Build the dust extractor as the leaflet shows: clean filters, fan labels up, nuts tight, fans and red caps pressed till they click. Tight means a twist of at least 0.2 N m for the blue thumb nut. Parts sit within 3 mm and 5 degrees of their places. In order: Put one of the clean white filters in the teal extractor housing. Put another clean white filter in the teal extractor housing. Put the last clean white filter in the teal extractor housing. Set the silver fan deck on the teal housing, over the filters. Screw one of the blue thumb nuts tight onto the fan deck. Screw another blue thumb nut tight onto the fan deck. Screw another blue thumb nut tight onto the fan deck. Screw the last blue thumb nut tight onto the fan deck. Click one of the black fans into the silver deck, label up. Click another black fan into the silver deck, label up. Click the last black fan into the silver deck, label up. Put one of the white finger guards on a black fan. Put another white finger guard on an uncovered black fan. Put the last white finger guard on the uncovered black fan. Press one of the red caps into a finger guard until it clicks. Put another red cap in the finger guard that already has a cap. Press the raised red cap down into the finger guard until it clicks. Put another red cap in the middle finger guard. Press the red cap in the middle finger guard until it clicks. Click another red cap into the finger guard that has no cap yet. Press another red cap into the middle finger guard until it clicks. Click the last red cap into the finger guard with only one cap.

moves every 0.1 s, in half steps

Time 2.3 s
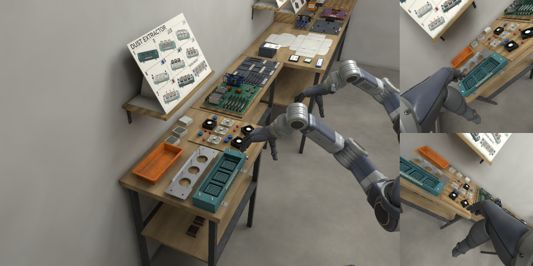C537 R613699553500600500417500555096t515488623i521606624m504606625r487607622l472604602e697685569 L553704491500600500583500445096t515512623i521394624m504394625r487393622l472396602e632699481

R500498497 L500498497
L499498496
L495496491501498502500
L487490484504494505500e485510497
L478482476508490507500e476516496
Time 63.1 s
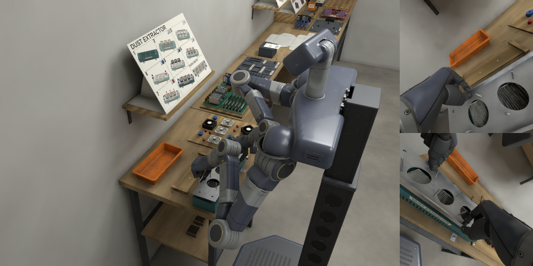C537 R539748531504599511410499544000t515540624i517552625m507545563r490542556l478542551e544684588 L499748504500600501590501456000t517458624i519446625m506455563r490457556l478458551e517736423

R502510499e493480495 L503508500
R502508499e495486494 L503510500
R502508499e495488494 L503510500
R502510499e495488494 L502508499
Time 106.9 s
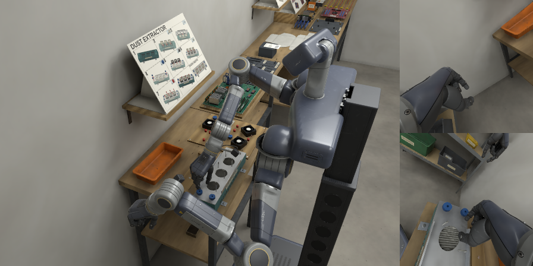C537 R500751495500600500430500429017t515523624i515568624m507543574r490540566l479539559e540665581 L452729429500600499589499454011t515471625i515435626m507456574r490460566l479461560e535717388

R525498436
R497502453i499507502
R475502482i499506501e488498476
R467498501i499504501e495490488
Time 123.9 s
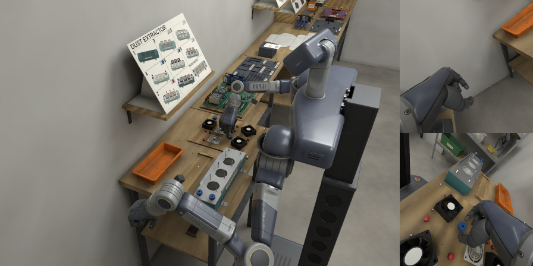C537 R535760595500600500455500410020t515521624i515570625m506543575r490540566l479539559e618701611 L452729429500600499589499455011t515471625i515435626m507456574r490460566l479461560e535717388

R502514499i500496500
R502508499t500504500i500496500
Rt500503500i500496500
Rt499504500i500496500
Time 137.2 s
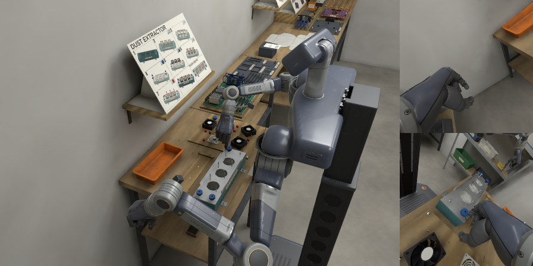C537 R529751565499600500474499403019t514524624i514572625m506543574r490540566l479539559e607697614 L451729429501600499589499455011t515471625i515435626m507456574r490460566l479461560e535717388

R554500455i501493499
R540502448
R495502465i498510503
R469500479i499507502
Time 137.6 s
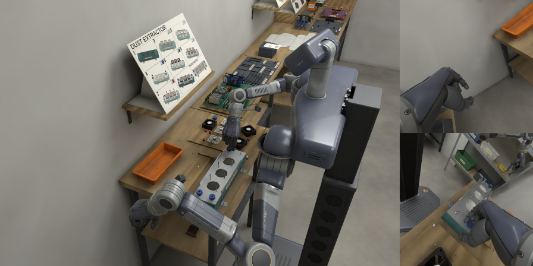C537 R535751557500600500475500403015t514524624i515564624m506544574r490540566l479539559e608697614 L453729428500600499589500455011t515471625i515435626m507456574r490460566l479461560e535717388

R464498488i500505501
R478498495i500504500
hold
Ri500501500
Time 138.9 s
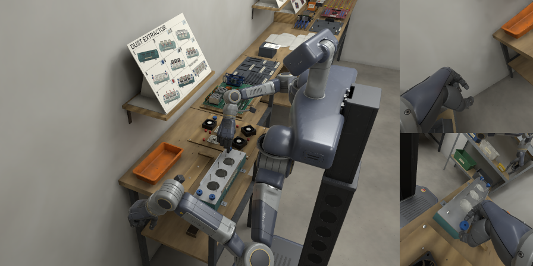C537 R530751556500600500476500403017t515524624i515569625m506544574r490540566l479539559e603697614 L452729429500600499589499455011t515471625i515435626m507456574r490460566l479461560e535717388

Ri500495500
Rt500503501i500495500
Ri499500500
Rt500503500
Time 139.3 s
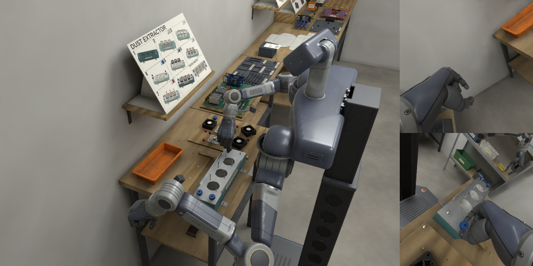C537 R530751556500600500476500403012t515528625i515566626m506544574r490540566l479539559e603697614 L452729429500600499589499455011t515471625i515435626m507456574r490460566l479461560e535717388

R503498500500506500500t500506498i501492498
R503500500500514500500t502518494i504478493m500500498r500500498l500500498
R503500497500520500500t503528489i506468487m500500497r500500497
R504500499501524502500t503531487i506466485m500500497l501500497e521494501
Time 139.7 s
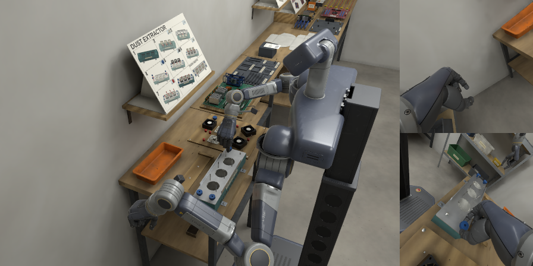C537 R530751555500600500467500406008t515530624i516563625m506544572r490540564l478539558e605698614 L452729429500600499589499455011t515471625i515435626m507456574r490460566l479461560e535717388

R504498499500524500500t504532487m500500497r500500497
R503498500500522500500t505532486m500500497r500500497l501501498
R503500500500522500500m500500497l501501498
R503500500500522500500m500500497r500500497l500500498
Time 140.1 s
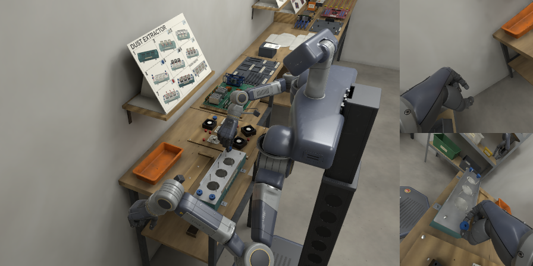C537 R530751555500600500451500413008t512530624i516563625m507544569r490540561l479540555e610697614 L452729429500600499589499455011t515471625i515435626m507456574r490460566l479461560e535717388

R503498500500522500500t508532486m500500497l500500498
R503498500501522502500e516494500
R503500500501524502500t510532486m500500497r500501498l500501498
R503500500500524500500
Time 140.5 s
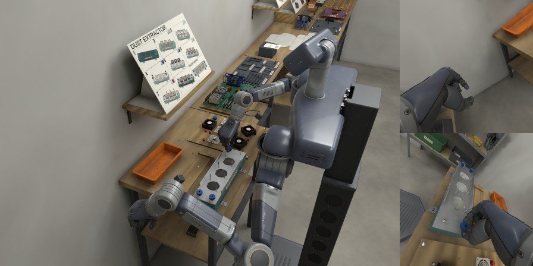C537 R531751555500600500435500424007t509531623i517562625m507544565r490541558l479540552e613696614 L452729429500600499589499455011t515471625i515435626m507456574r490460566l479461560e535717388

R501498502500522500500
R501498502500522500500t514532486m500501498r499501498l500501499e511494501
R501500502500524500500
R501500502500524500500
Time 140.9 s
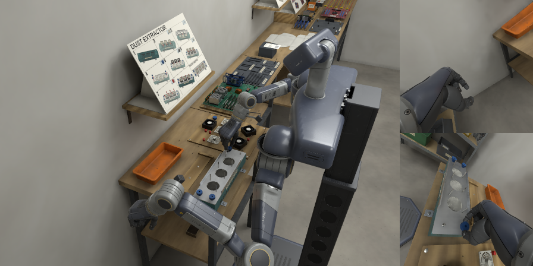C537 R531751555500600499423500436007t508531623i517562625m507545563r490542556l478542551e615695613 L452729429500600499589499455011t515471625i515435626m507456574r490460566l479461560e535717388

R501498502501524502500t517532486i504469485r500502499
R501498502501524502500
R501500502500524500500
R503500503500524500500t519533485i504470485
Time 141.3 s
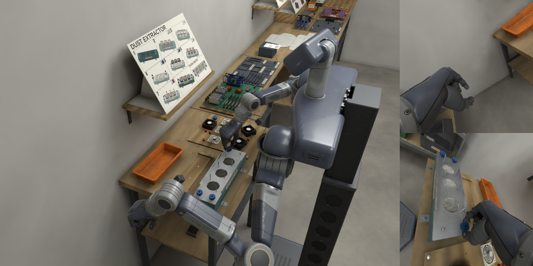C537 R530751555500600499413499451007t507531623i518561625m507545562r490543556l478542551e617697613 L452729429500600499589499455011t515471625i515435626m507456574r490460566l479461560e535717388

R503498503500524500500
R503498503502524499500t521533485
R503498503502526499500
R503500503500526500500
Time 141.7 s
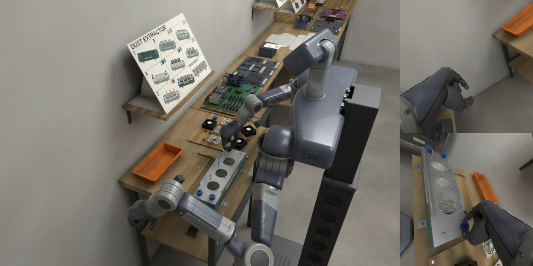C537 R530751555500600500407500464007t508531623i517562625m507545562r490543556l478542551e618701611 L452729429500600499589499455011t515471625i515435626m507456574r490460566l479461560e535717388

R503500503501524502500t522534484i504471486e499520493
R503498503501524502500
R503498503502526499500
R503500495500492500500
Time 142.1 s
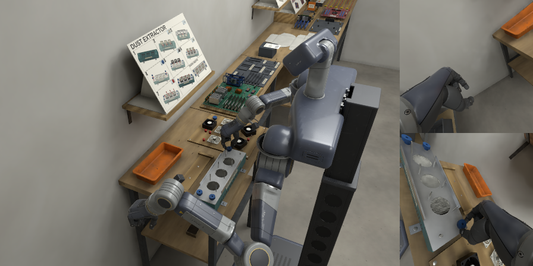C537 R530751558500600501402500481005t516533623i516560625m507545562r490543556l478542551e619706609 L452729430500600499589499454011t515471625i515435626m507456574r490460566l479461560e535717388

Rt514530485i505473488
hold
Rt510529486
R505498481
hold
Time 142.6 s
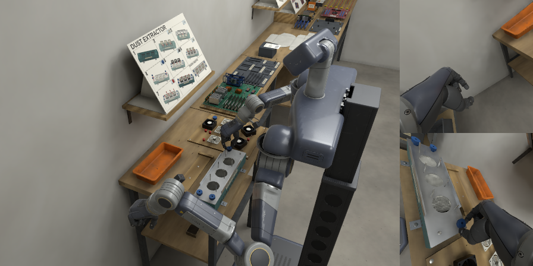C537 R530751558499600502403499475004t519533623i516560625m507545562r490543556l478542551e619703610 L452729429500600499589499454011t515471625i515435626m507456574r490460566l479461560e535717388

Rt507520492i503482493
R505496481t502505499i501496499
R505494481t500499500i500501500
R503490482t501498500i500502500
R503488485t502498499i500502499
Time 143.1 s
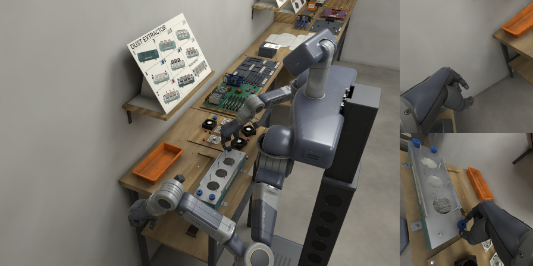C537 R530750557499600501403499475010t515529624i515564625m507545562r490543556l478542551e619703610 L452729429500600499589499455011t515471625i515435626m507456574r490460566l479461560e535717388

R504486489t503496499i500504499m500500501r500499501l500500501
R503482495t501488500i500514500m500499505r500498504
R501476504t499487501m500500507r500499503l501498505
R500470516t498491501m500501507r500498506l500499503
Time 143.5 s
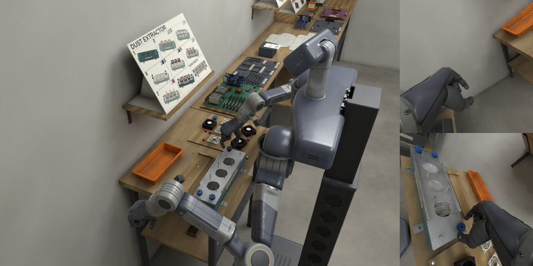C537 R530747556499600500403499474022t518521624i515572625m507544565r490542558l478542552e618701611 L452729428500600499589499455011t515471625i515435626m507456574r490460566l479461560e535717388

R497460534500496500500t498497500i500502500m500500506r500500504l501498505
R493456555499492498500m500499505r500500503l500499504
R489466574499490498500t499500500r500500502l501499504
R487482588500488500500r500500502l500500502
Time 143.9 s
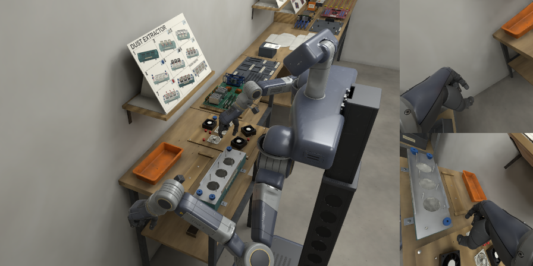C537 R528738567500600500405500469030t515516624i515577625m507544573r490541563l478539558e622693613 L452729429500600499589499455011t515471625i515435626m507456574r490460566l479461560e535717388

R487496597498488501500r500500502
R486508600498490501500r500500502
R487516597500490500500e499508498
R487518597502488499500r500499501e488508502
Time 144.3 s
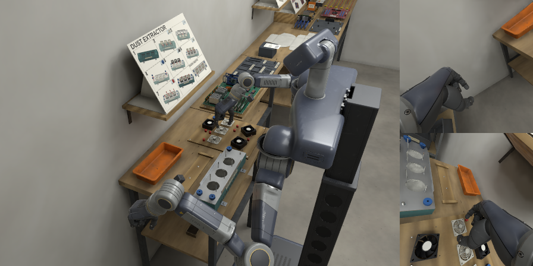C537 R525739586499600499407499462030t515516624i515577625m507543574r490541565l478539559e625694612 L452729429500600499589499455011t515471625i515435626m507456574r490460566l479461560e535717388

R487520597502488499500e477512503
R485522595500488500500e473512504
R485522595501490502500e465510505
R487522594501490502500e458510506
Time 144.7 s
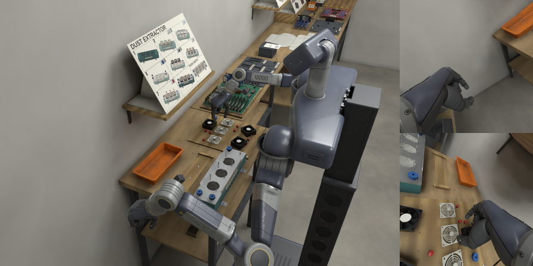C537 R521744610500600499411499454030t515516624i515577625m507543574r490540566l478539559e619696613 L452729429500600499589499455011t515471625i515435626m507456574r490460566l479461560e535717388

R487526594502488499500e447506508
R487528591502488499500e441502507
R488526583501490502500e440502506
R492526569501494502500e446500503
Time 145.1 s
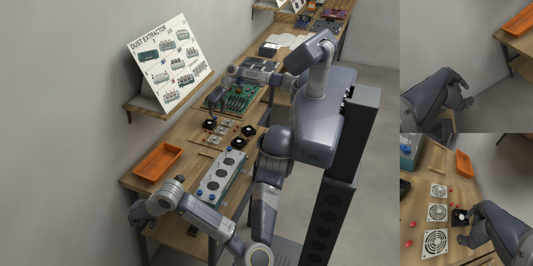C537 R518750630500600499416499446030t515516624i515577625m507543574r490540566l478539559e607697614 L452729429500600499589499455011t515471625i515435626m507456574r490460566l479461560e535717388

R495526548502496499500
R499522527
R500512510
hold
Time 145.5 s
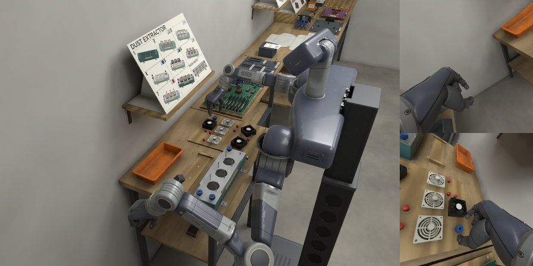C537 R517755637501600499417500444030t515516624i515577625m507543574r490540566l478539559e600698614 L452729429500600499589499455011t515471625i515435626m507456574r490460566l479461560e535717388

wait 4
R502498499
hold
hold
R501508502501500502500t500505500i500496500
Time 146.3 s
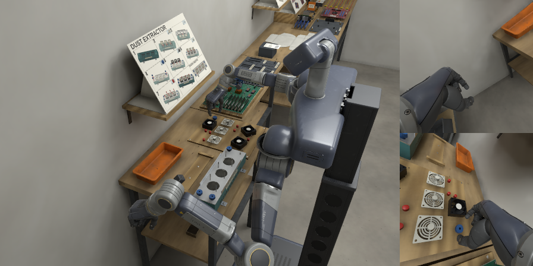C537 R517755637501600499417500445030t515516624i515577625m507543574r490540566l478539559e600698614 L452729429500600499589499455011t515471625i515435626m507456574r490460566l479461560e535717388

R501516504
R501520502i500496500
R500520500t500504500i500496500
R502520499t500504500i500496500
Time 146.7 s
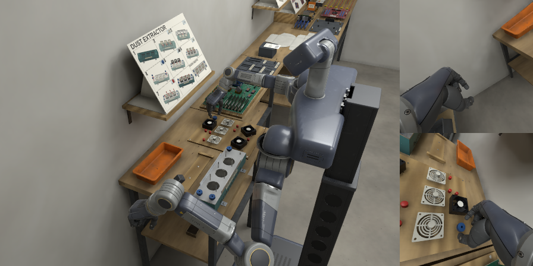C537 R517759638500600500417500445022t515521624i515573625m507543574r490540566l478539559e599700613 L452729429500600499589499455011t515471625i515435626m507456574r490460566l479461560e535717388

R502518499i500496500
R502514499t500504500i500496500
R502508499t499504500i499496500
R502502499501502502500t499504500i499496500
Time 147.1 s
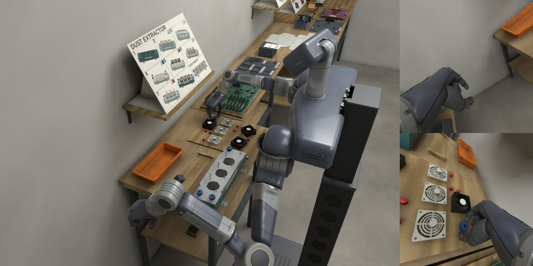C537 R517762638500600500417500444015t515525624i515568625m507543574r490540566l478539559e599702612 L452729429500600499589499455011t515471625i515435626m507456574r490460566l479461560e535717388

Rt500504500i500496500
R503498500500500500500t500504500i500495500
Rt500504500i500495500
Rt500503499i500497499
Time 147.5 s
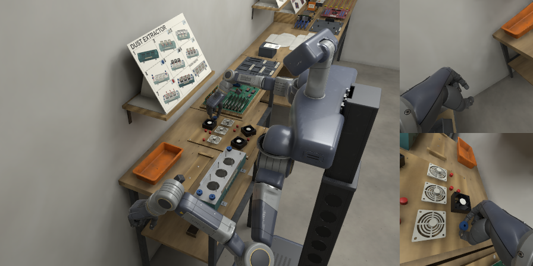C537 R517762638500600500416500445011t515528625i515565626m507543574r490540566l478539559e599702612 L452729429500600499589499455011t515471625i515435626m507456574r490460566l479461560e535717388

Rt501508497i502492497m500500498r500500498l501500498
R502500499t501514496i502487496m500500497r500500497
Ri502487496m500500497r500500497l501500497
R502496499m500500497r500500497
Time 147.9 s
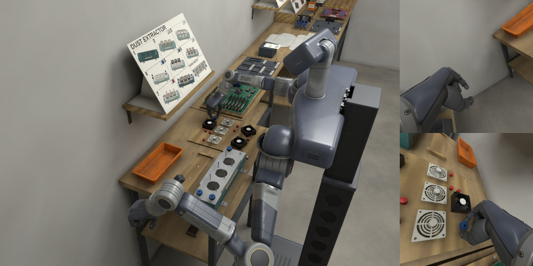C537 R517763638500600500417500445009t515529624i515564625m507544571r490540563l479539557e599702612 L452729429500600499589499455011t515471625i515435626m507456574r490460566l479461560e535717388

R503482495i502487496m500500497r500500497l501500498
R505466488500496500500m500500497r500500497l501500498
R510448471500486500500m500500497r500500497l500500498e518474509
R517436452500476500500
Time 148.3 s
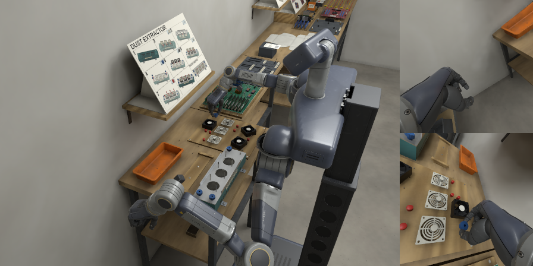C537 R518754634500600500421500439009t515529624i515563625m507544567r490540560l479539554e602699613 L452729429500600499589499455011t515471625i515435626m507456574r490460566l479461560e535717388

R524440428500470500500m500500497r500501497l500500498
R527450410500468500500
R531464402498466501500m500500497l500501498e531494500
R531476396497464500500e527496498
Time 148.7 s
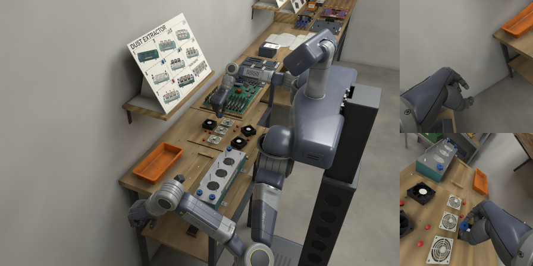C537 R523745617499600501436500423009t515529624i515563625m507544565r491541557l479540552e610696614 L452729429500600499589499455011t515471625i515435626m507456574r490460566l479461560e535717388

R531484394499466498500m500501498r499501499l500501499e520504496
R533490392499466498500e515508496
R533494392497466500500e510508497
R531494394498466501500r500502499l500501499e503506497
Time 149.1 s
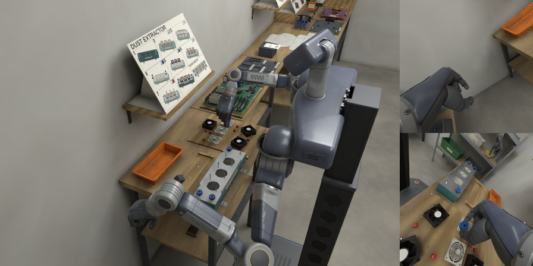C537 R530742593499600500458500409010t515529624i515563625m507545563r490541557l478541552e614697613 L452729429500600499589499455011t515471625i515435626m507456574r490460566l479461560e535717388

R533494395500466500500e496506498
R534496394499464498500e487508500
R533498392497464500500e480508501
R533500395497466500500e472508500
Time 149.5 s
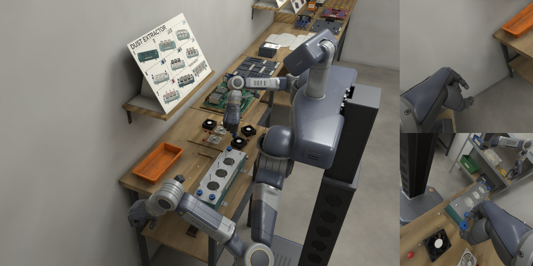C537 R538741567499600500487500401010t515529624i515563625m507545563r490543556l478541551e612698613 L452729429500600499589499455011t515471625i515435626m507456574r490460566l479461560e535717388

R531504402500470500500e466510500
R527510413500472500500e466512500
R519518438497480500500e472512497
R512522464498490501500
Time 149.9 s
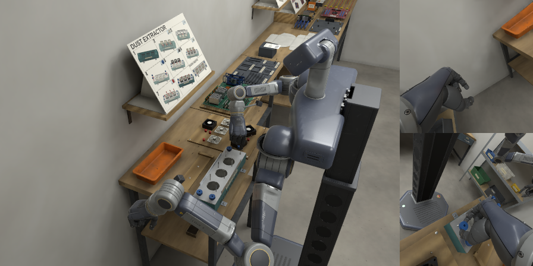C537 R542745550500600500505500400010t515529624i515563625m507545563r490543556l478541551e605700613 L452729429500600499589499455011t515471625i515435626m507456574r490460566l479461560e535717388

R507514484498496501500
hold
hold
hold
R501500502499500498500
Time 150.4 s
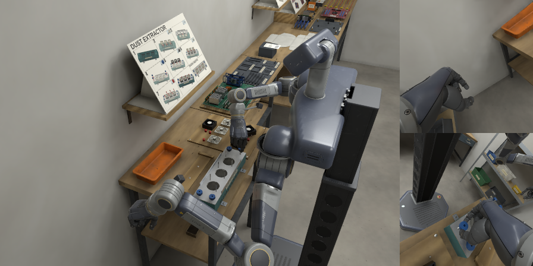C537 R543746549499600499506499400010t515529624i515563625m507545563r490543556l478541551e604702613 L452729429500600499589499455011t515471625i515435626m507456574r490460566l479461560e535717388

R500504500499500496500
R500506500499500496500
R500508500
R503508500
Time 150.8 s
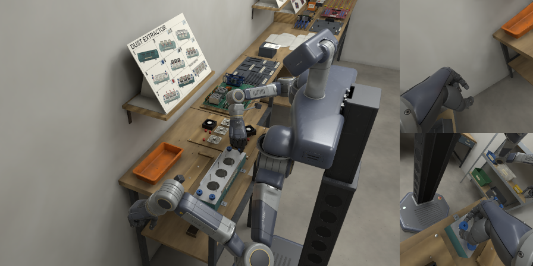C537 R543747549502600498506498400010t515529624i515563625m507545563r490543556l478541551e603702612 L452729429500600499589499455011t515471625i515435626m507456574r490460566l479461560e535717388

R503508500
R501508502
R501508502t502513496
R503506500500526500500
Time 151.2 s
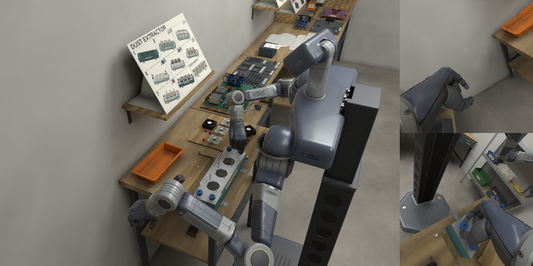C537 R543749549502600498506498400010t515530624i515564625m507545563r490543556l478541551e604703612 L452729429500600499589499455011t515471625i515435626m507456574r490460566l479461560e535717388

R503504500502570499500e573508491
R503502500503598497500
R504502502503606500500
R501498502501584502500
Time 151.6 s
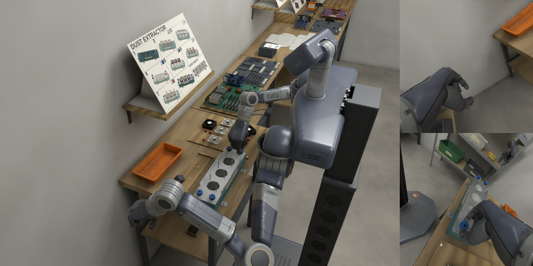C537 R543750549502600499444500417009t515530624i515564625m507545563r490543556l478541551e622705609 L452729429500600499589499455011t515471625i515435626m507456574r490460566l479461560e535717388

R500494500500540500500
R502494499
hold
R503494500
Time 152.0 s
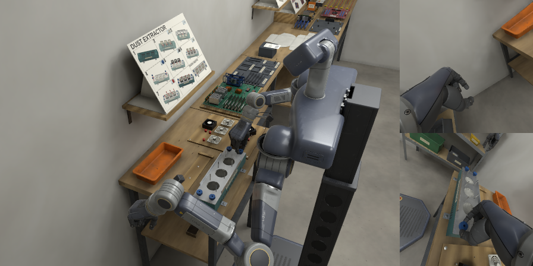C537 R543749549502600498430500428010t515529624i515563625m507545563r490543556l478541551e625706607 L452729429500600499589499455011t515471625i515435626m507456574r490460566l479461560e535717388

hold
hold
R503502500501500502500t501507498i501493498
R503506500503500503500t501500500i500499500
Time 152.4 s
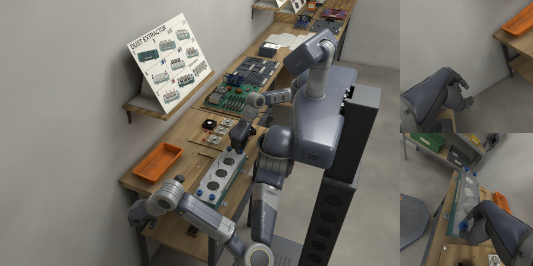C537 R543749549502600499431500428010t515529624i515564625m507545563r490543556l478541551e626706607 L452729429500600499589499455011t515471625i515435626m507456574r490460566l479461560e535717388

R504504499503500503500t500499500i500502500
R504504502t500497500i500503500
R508504519t500496500i500504500
R514502535t500497500
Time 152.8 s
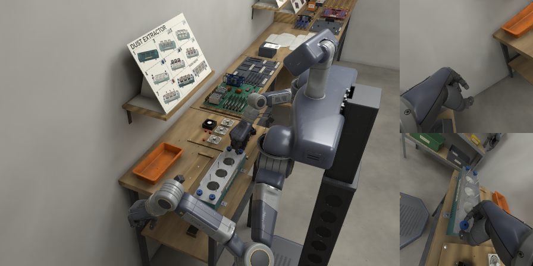C537 R543750550500600500431500428014t515527624i515567625m507545563r490543556l478541551e628706606 L452729429500600499589499455011t515471625i515435626m507456574r490460566l479461560e535717388

R517500548e538480492
R518502547i501494499
R528502518i502489499
R534500482i502491499
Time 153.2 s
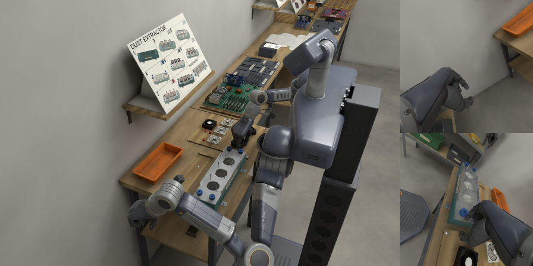C537 R547750558500600500430500428018t515525624i515570625m507545563r490543556l478541551e636703604 L452729429500600499589499455011t515471625i515435626m507456574r490460566l479461560e535717388

R527500454i501494499
R516500440i501500500
R493500457i500506501
R474500485i499506501m500500502r500499501l500499501
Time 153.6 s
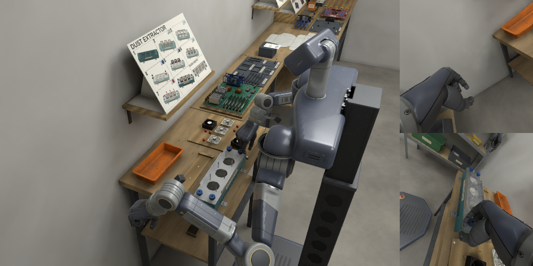C537 R549750549500600500431500428015t515525624i516564624m507545563r490543556l478541551e635705604 L452729429500600499589499455011t515471625i515435626m507456574r490460566l479461560e535717388

R473500517i499505501m500499506r500499502
R479500541t500499500i499505501m500499507r500497503l501498505
R492500556r500498503
R511502554i499493499
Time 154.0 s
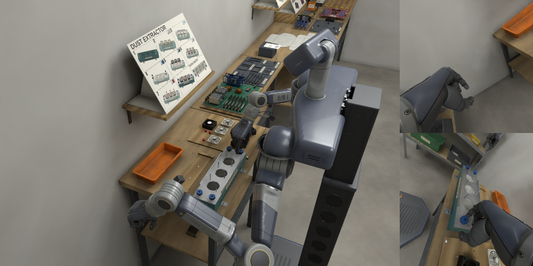C537 R545750553500600499431500428022t515525624i515579626m507544569r490541558l478540554e632705605 L452729428500600500589499455011t515471625i515435626m507456574r490460566l479461560e535717388

R526502522i500488499r500500502
R534500485i501489499
R528500456i501494499e510498497
R517500439r500501501
